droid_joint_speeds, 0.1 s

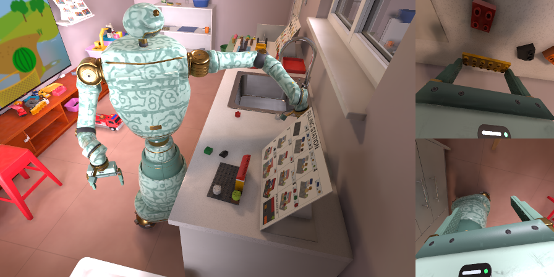R joints 10 21 -15 117 142 149 143, 362 -241 334, 0 0 -100, 0 -100 0, 110. L joints 76 95 -85 85 89 -69 -104, 382 712 489, 24 38 -90, -85 53 0, 95. Torso joints 347. Base. Camera 1136 41 1196, -75 17 -64, 22 98 1

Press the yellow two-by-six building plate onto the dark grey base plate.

[-0.01, -0.01, 0.00, -0.01, -0.01, -0.01, 0.00, 0.00, 0.95, 0.55, -0.67, 1.26, -0.14, -0.64, 0.82, 0.23, 0.004, 0.000, 0.000, 0.00]
